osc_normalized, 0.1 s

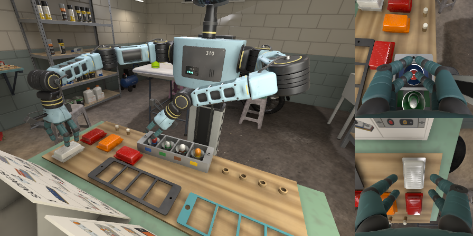R 584 -366 85, 0 0 -100, 1 -100 0, 63, tips 19 -40 131, 19 40 131, -19 40 131, -19 -40 131. L 389 -101 84, 4 -62 -79, -100 -6 -1, 3, tips 19 10 132, 19 -10 131, -19 -10 131, -19 10 131. Base. Camera 878 236 464, -81 -37 -47, -43 90 4

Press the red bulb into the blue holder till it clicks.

[0.000, 0.000, 0.000, 0.000, 0.000, 0.000, -0.14, 0.000, 0.000, 0.000, 0.000, 0.000, 0.000, 0.000, 0.000, 0.000, 0.000, 0.000, 0.000, 0.000, 0.000, 0.000, 0.000, 0.000, 0.000, 0.94, 0.000, 0.000, 0.000, 0.000, 0.000, 0.000, 0.000, 0.000, 0.000, 0.000, 0.000, 0.000, 0.000, 0.000, 0.000]
